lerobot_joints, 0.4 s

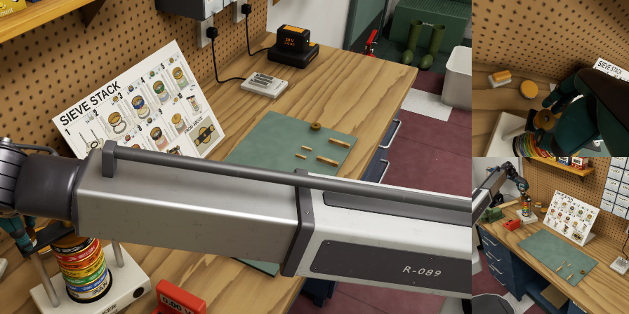R joints -35 100 222 -32 -84 62, 716 360 242, -1 0 -100, 88 -48 -1, 31, tips 15 23 122, 24 70 123, 6 69 122, -8 29 68, -17 31 59. Torso joints 700. Base. Camera 166 541 794, 46 -62 -64, -80 -60 0
{"j1.pos": -35.1, "j2.pos": 100.1, "j3.pos": 222.4, "j4.pos": -32.5, "j5.pos": -83.7, "j6.pos": 62.5, "grip.pos": 34, "thumb_x.pos": 14.8, "thumb_y.pos": 23.3, "thumb_z.pos": 121.5, "index_x.pos": 24.4, "index_y.pos": 70.1, "index_z.pos": 123.0, "middle_x.pos": 6.1, "middle_y.pos": 69.4, "middle_z.pos": 122.2, "ring_x.pos": -7.8, "ring_y.pos": 28.7, "ring_z.pos": 68.4, "little_x.pos": -17.1, "little_y.pos": 30.5, "little_z.pos": 58.8, "t1.pos": 699.9, "forward.pos": 0.0, "left.pos": 0.0, "turn_left.pos": 0.0}

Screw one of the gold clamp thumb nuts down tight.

{"j1.pos": -27.0, "j2.pos": 100.7, "j3.pos": 178.4, "j4.pos": 1.0, "j5.pos": -63.9, "j6.pos": -1.4, "grip.pos": 34, "thumb_x.pos": 14.8, "thumb_y.pos": 24.2, "thumb_z.pos": 121.5, "index_x.pos": 24.4, "index_y.pos": 70.5, "index_z.pos": 122.9, "middle_x.pos": 6.1, "middle_y.pos": 70.0, "middle_z.pos": 122.2, "ring_x.pos": -8.9, "ring_y.pos": 30.2, "ring_z.pos": 76.0, "little_x.pos": -17.1, "little_y.pos": 31.0, "little_z.pos": 65.6, "t1.pos": 699.9, "forward.pos": 0.0, "left.pos": 0.0, "turn_left.pos": 0.0}
